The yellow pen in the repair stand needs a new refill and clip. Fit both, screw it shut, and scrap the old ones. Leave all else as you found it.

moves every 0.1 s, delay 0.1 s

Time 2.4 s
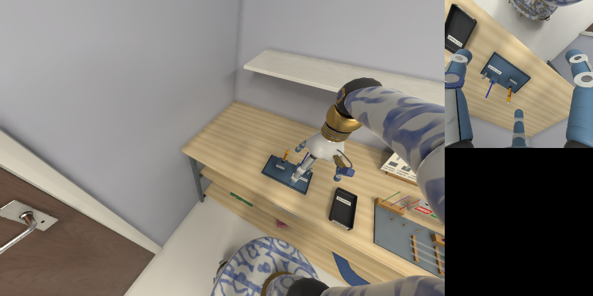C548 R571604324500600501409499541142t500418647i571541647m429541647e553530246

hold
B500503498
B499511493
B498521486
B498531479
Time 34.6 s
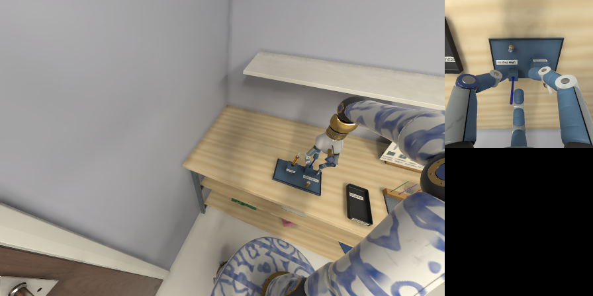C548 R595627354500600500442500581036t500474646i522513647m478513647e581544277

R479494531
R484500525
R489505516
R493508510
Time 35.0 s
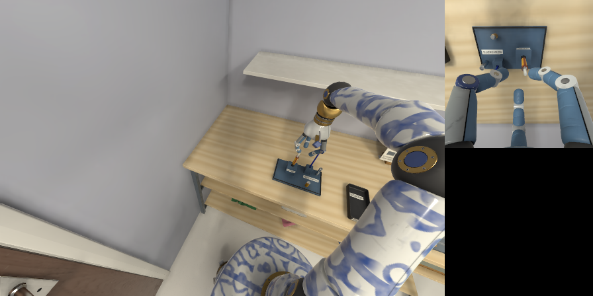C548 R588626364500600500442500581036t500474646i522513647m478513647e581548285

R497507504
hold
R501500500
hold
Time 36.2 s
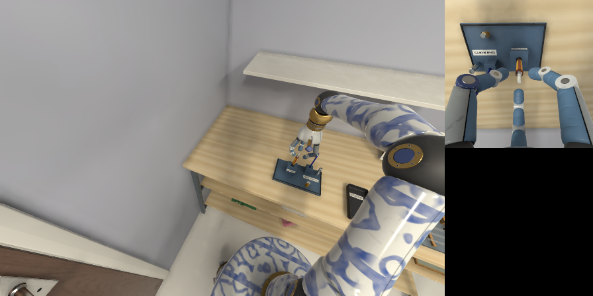C548 R587634366500600500442500581036t500474646i522513647m478513647e582551288

hold
hold
hold
Rt500509500i491495499m509495500
Rt500510502i492496501m508496501
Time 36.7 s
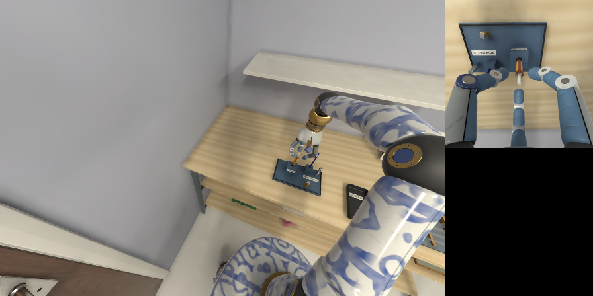C548 R587635366500600500442500581032t500476647i521512647m479512647e582551288

Rt500511502i492496501m508496501
Rt500512499i492495500m508495500
Ri492495499m508495499
hold
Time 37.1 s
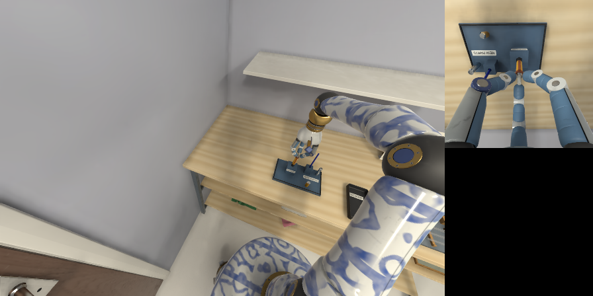C548 R587635366500600500442500581007t500490647i510506648m489506647e582551288

hold
Ri496498498m504498499
Rt500502500i494497497m505497498
Rt500503500i493496496m507496497
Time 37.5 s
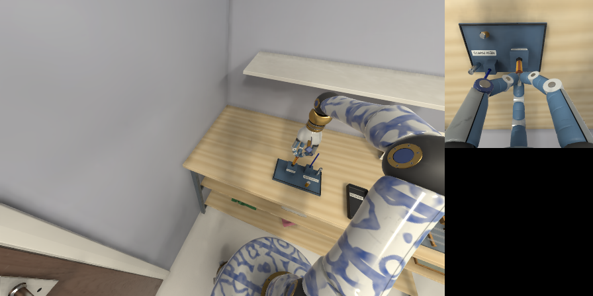C548 R587635366500600500442500581003t500491647i509505647m491505647e582551288

Rt500504500i492495496m508496497
Rt500505499i491495496m509496496
R500499500t500505497i489495495m510496495
R500495500
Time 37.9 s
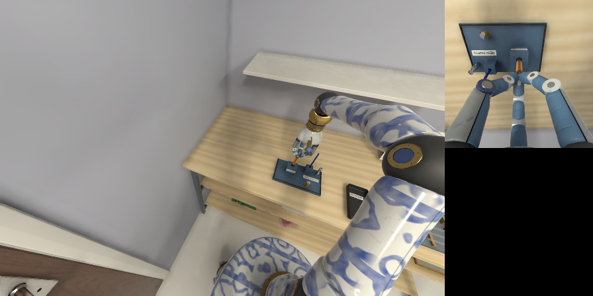C548 R587634366500600500442500581002t500492648i508504648m492504648e582551288

R500490500
R500485500
R500481500
R500475500e499497496
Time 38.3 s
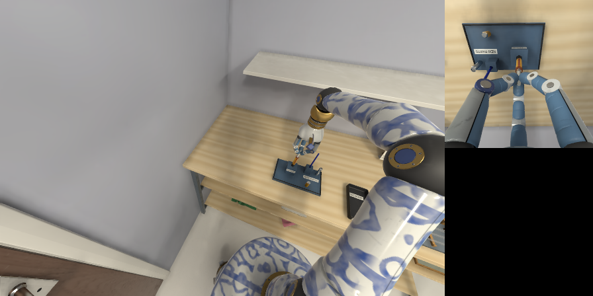C548 R587629366500600500442500581001t500491647i508504648m492504648e581549286

R500468500e498497496
R501459500e496496496
R500452501
R500449501
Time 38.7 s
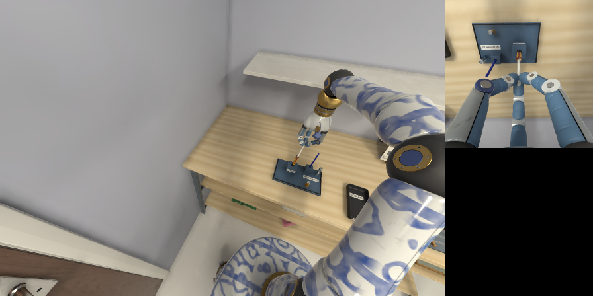C548 R587612366500600500442500581001t500491647i508504648m492504648e579548285

R503449499500500499500
R514462488504500497500
R527477477508500496500
R536492468511501495500
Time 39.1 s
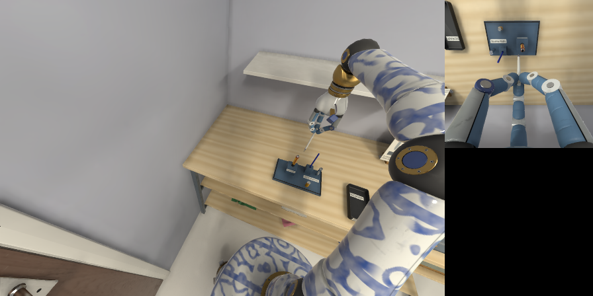C548 R593596361503600506441497581001t500491647i508504648m492504648e577543278

R539503466512501495500
R540512465512501494500
R540517466512501494500
R538522468512501494500
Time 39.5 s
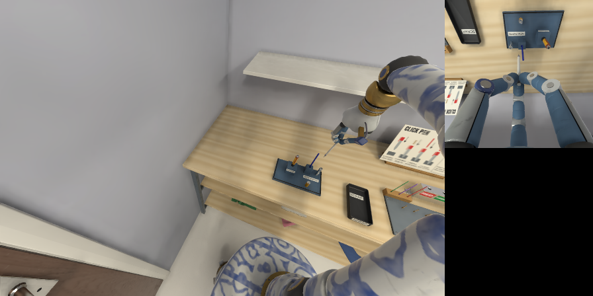C548 R610600348511596524442487580001t500491647i508504648m492504648e570534260

R535526469511501494500
R534530470511501494500
R533532472510501495500
R532533473510501495500
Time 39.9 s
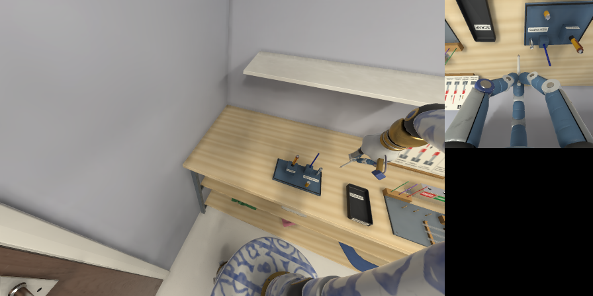C548 R625612336519590539441479578001t500491647i508504648m492504648e564532252

R531535474510500495500
R531536474510500495500
R532536475510501495500
R528534478509501495500e535509481
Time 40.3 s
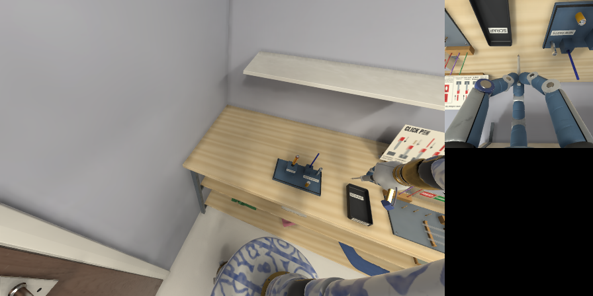C548 R638627326525582551440471575001t500491647i508504648m492504648e571533249

R524534481508501496500
R516530487505500497500
R509526493503500498500
R503521497
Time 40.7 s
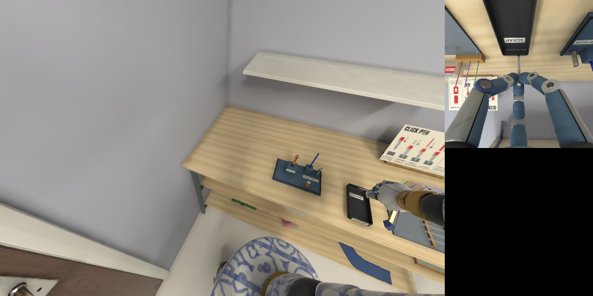C548 R646640321529577557440468573001t500491647i508504648m492504648e587539239

R501518498
R498514496
R495512493
R494514489
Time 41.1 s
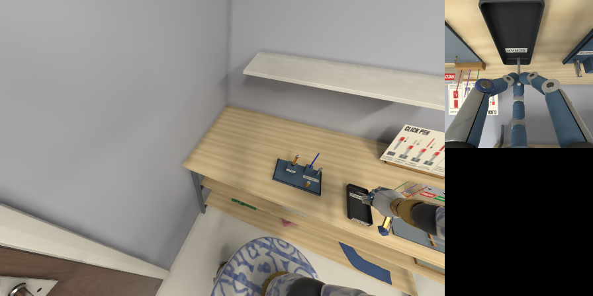C548 R645647319529577557440468573001t500491647i508504648m492504648e593543235

R493517487
R494518488
R494519490
R495518492t500502499i498500498m501500499
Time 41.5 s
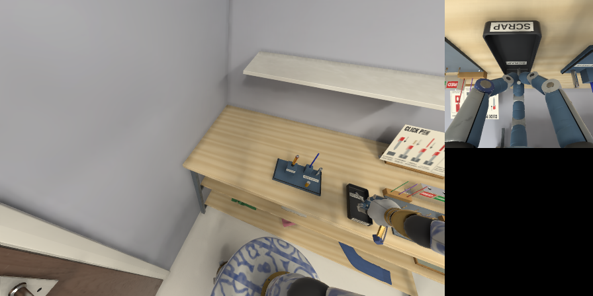C548 R643654314529576557440468573002t500491647i508504648m493504647e598548228

R496515493500500500500t500503498i497500497m501500498
R497512496t500504497
R498510497t500506496i494498495m503500498
Rt500506496i492496495m504499498
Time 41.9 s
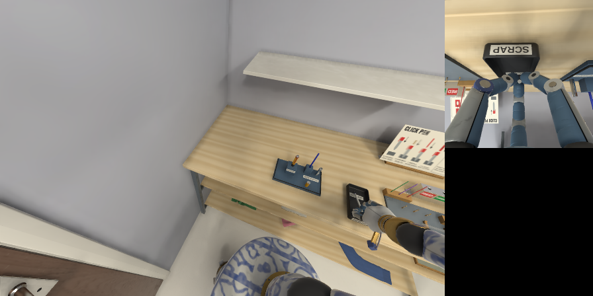C548 R642660312529576558439468573003t500491646i509506647m492505646e603552224

R500502499500500500500t500506497i490494495m505498499
hold
hold
R500499500t500500501i498498499m501499500
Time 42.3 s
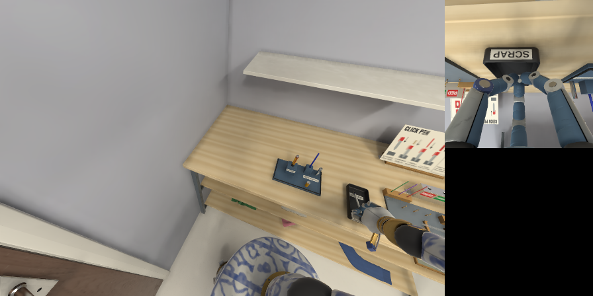C548 R642660311529576558439468573003t500491646i509506647m492505647e603553223

R500498500t500501500i499500500m500500499
R500497500t500500499i500501500m500501500
R500496500t500500499i501501500m499501500
R499492501499500501500t500498499i502501499m498502500
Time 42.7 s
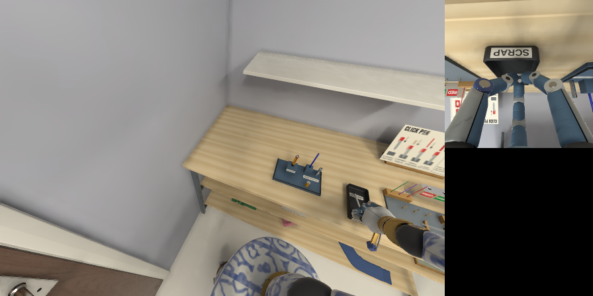C548 R642659311529576558439468573005t500490646i510507648m492505646e602552224

R498488503497500502500t500497500i502501499m497502500
R496482505495500502500t500494500i504502499m495503500
R493477507493499503500t500489500i509504499m490505500
R489470512491499505500t500487500i510505500m489506500
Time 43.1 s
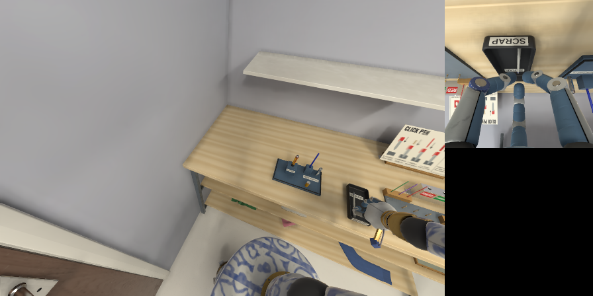C548 R640652313526581553440471575017t500484646i514509647m487508646e591542235

R486463518489499506500i508504500m491505500
R480459525487499506500
R475459528485499506500
R472463531484499507500
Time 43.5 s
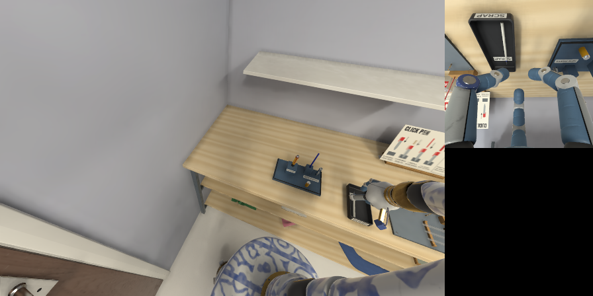C548 R631636322518590539441479578035t500474646i522513647m478513646e571534253

R470467533484500507500
R468475536485500506500
R464481539487499506500
R462491541490499505500
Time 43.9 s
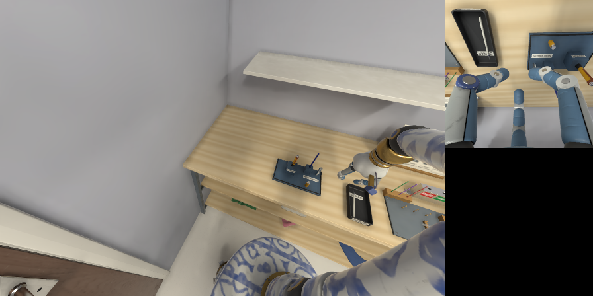C548 R617625336510598519442490581036t500474646i522513647m478513646e570535261

R461498541492499504500
R461503541493499504500
R462505540494499504500
R463506538494500503500
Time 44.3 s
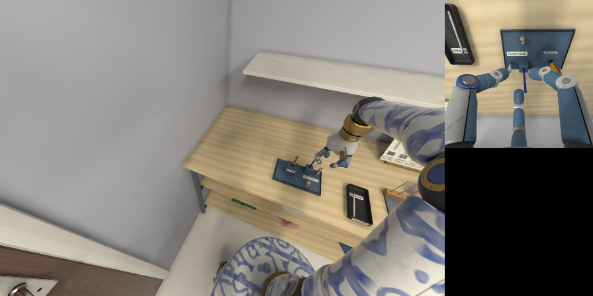C548 R599626355503600506442497581036t500474646i522513647m478513646e573540274

R468505534495500502500
R474505527496500502500
R480506521497499502500
R487509513
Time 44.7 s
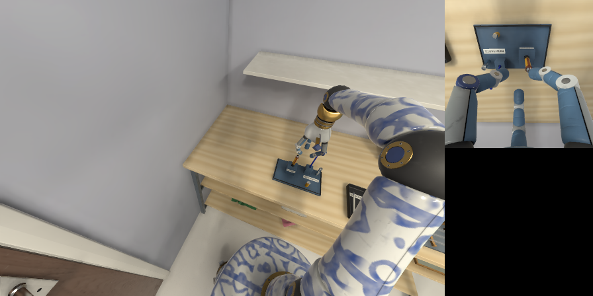C548 R589628364501600500441500581036t500474646i522513647m478513646e574546286

R494511506500500501500
R498508501
R500503500
hold
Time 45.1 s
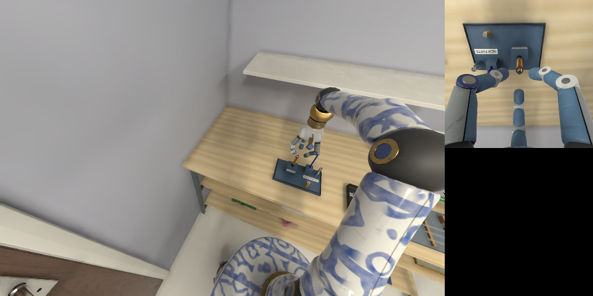C548 R587631366500600500441500581036t500474646i522513647m478513646e574548288

hold
hold
R500507500t500502500i498499500m502499500e505502501
R500514500t500504500i496497500m504498500
R500516500t500504500i496497500
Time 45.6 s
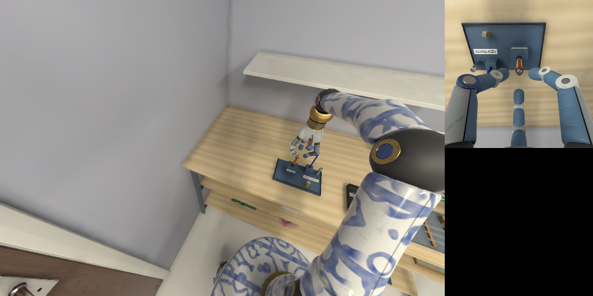C548 R587634366500600500441500581032t500476646i521512647m479512646e576549289

R499513500t500504500i495497500m504498500
R499511499t500504500i495498500m504498500
R500508500t500504500i495498500m504498500
R500504500t500504500i495497500m504497500
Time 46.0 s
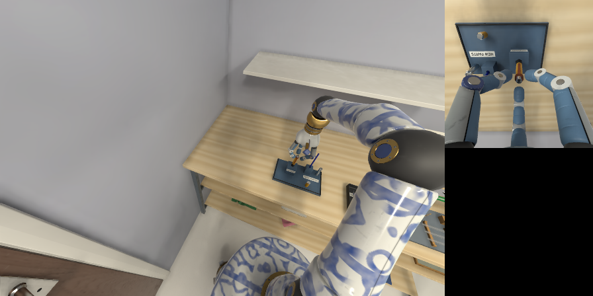C548 R587639366500600500442500581021t500481646i515509647m484510646e576550290

Rt500504500i495497500m504497500
Rt500504500i495497500m504497500
Rt500504500i495497499m504498500
Rt500504500i497498499m504498500
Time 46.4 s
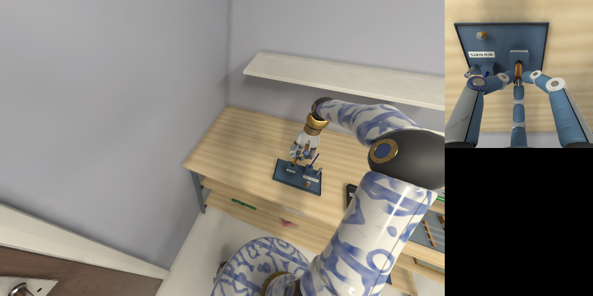C548 R587639366500600500441500581012t500485647i511506647m488507647e576550290

R500499500t500501499i497498498m503499498
R500495500t500504498i492496496m507496496
R500490500t500505497i492495495
R500484500i492496496
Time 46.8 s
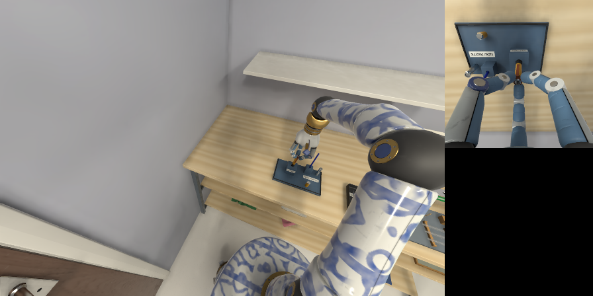C548 R587637366500600500441500581010t500486647i510506647m489507646e576549289

R501480499t500503498i495497497m503498498
R504475497i496498498
R509473494501500499500m504497498
R523481484504500498500
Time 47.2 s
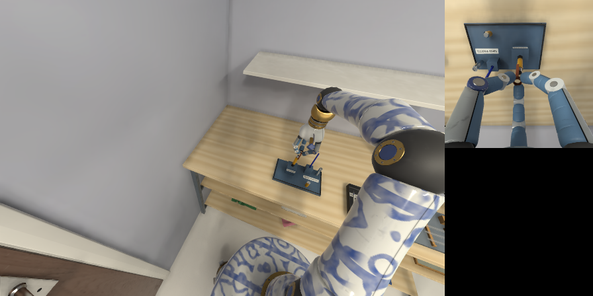C548 R589627365501600501441500581010t500486646i510506647m488507646e575547286

R536492475507501497500
R544500469508501496500
R546503468509501496500
R546506468509501496500
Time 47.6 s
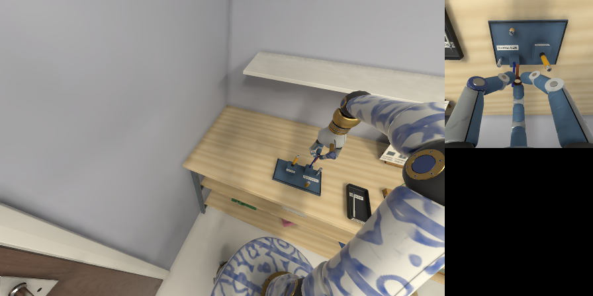C548 R606626354506599513442493581010t500486646i510506647m488506646e575540273

R544509468509501496500
R543514469509500495500
R542517470509500495500
R542520470509501496500
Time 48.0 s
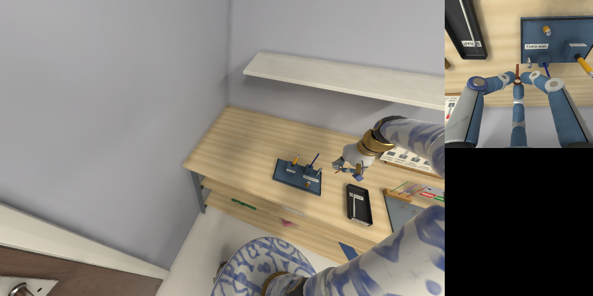C548 R624631341512596526442486580010t500486646i510506647m488506646e577537264

R541522471509501496500t500504498i495497497m506497497
R540523471509501495500t500505498i494496497
R539524472509501495500i495497497
R536526474508501496500i494496497
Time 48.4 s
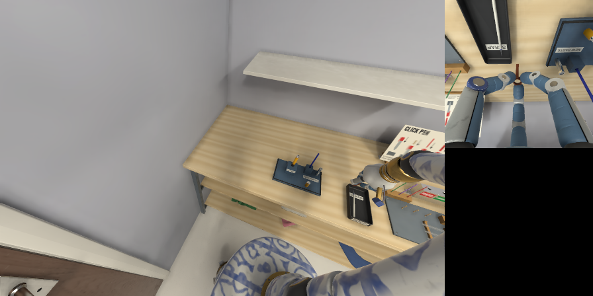C548 R642641330518591538442479579010t500486646i510506646m488507646e584539257

R530527478507501496500m506496497
R520526486505501497500
R511524491503501498500
R506520496i495497497m505497497
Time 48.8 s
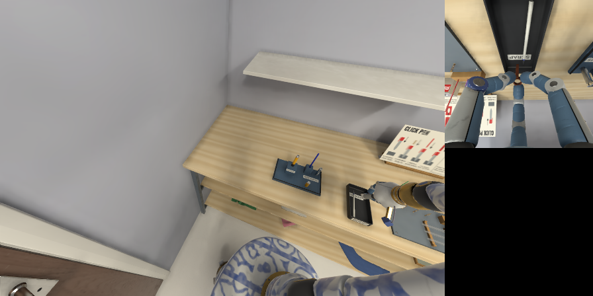C548 R651652323522587544442475578010t500486646i510505647m488506646e595544252

R502516498501500500500t500503499i496498498m504497498
R500513500
R500510500
R500505500
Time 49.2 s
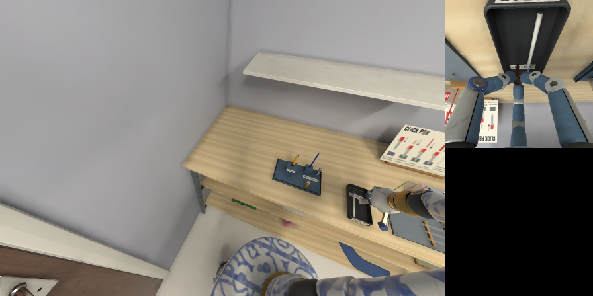C548 R652658323522587545442475577010t500485646i510505647m488506646e599547251

hold
R499500500
hold
hold
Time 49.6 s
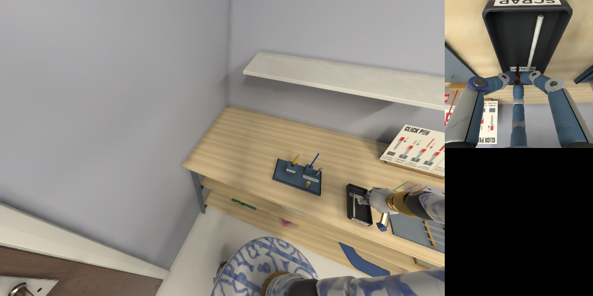C548 R652658323522587545442475577010t500485646i510505647m488506646e599547252

hold
R500499500t500502499i498499499m502499499
R500498500t500501500i499500500m501500500
R500497500t500499500i501500500m499500500
R500496500t500498500i502501500m498501500
R499493501499500500500t500497500m498501500
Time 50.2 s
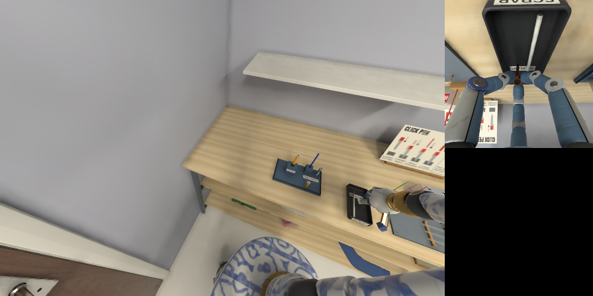C548 R652657323522587545442475577012t500484647i511506647m487507647e599547251

R498488503497500501500t500497500i503502500m497501500
R496482505496500502500t500492500i509505500m493504500
R494479507495499503500t500492500i510506500m492505500
R491473510493499503500
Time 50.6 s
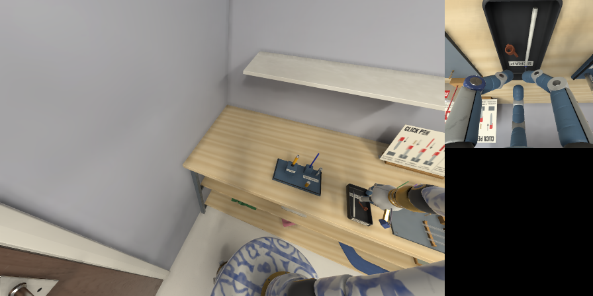C548 R650651324520589541442477578028t500477647i518510647m481510646e593544255

R487469515491499504500
R481466521488499505500
R476465526487499506500
R472468530487499506500m500501500
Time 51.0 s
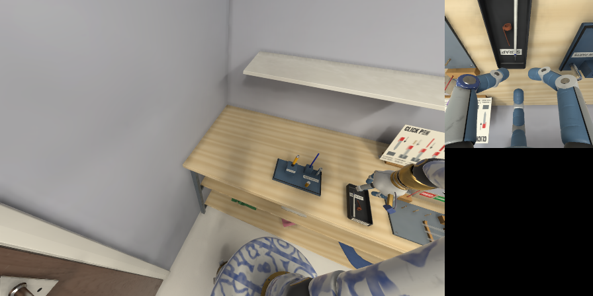C548 R644639331514595529442484580035t500474647i522513647m478512647e585541263

R469473533488499506500
R467480535489499505500
R465484536491499504500
R463489537492499504500
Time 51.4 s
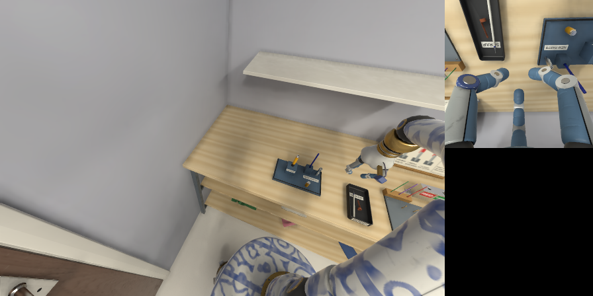C548 R628627346506599511442494581035t500474647i522513647m478513647e583543273

R464492536494500504500
R467494533495500503500
R470495529496499502500
R476498523497499502500
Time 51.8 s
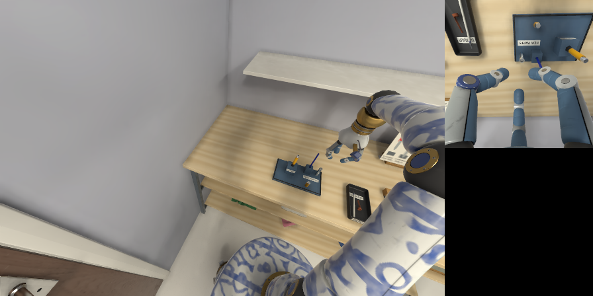C548 R616625358502600504442498581035t500474647i522513647m478513647e582548284

R482501519497500502500
R489506511
R494509506
R498507501
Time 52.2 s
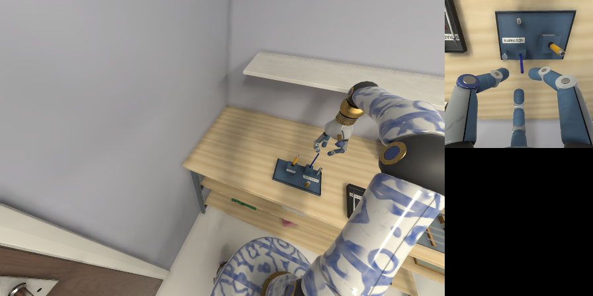C548 R609626364500600500442500581035t500474647i522513647m478513647e581551289

hold
hold
hold
R500507501
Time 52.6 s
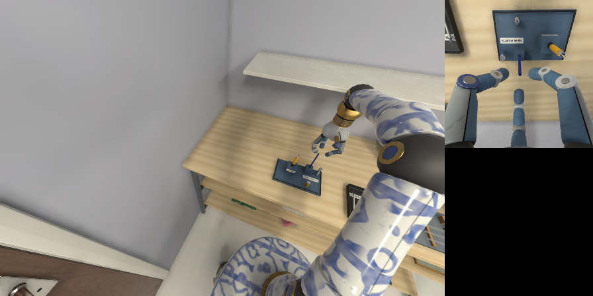C548 R608627365500600500442500581035t500474647i522513647m478513647e581552289

R500513501
R500515501
R500512501
R499511501
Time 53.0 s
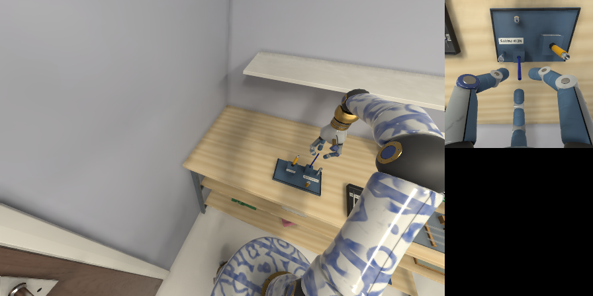C548 R608633365500600500442500581035t500474647i522513647m478513647e582553290

R500508501
R500504500
hold
hold
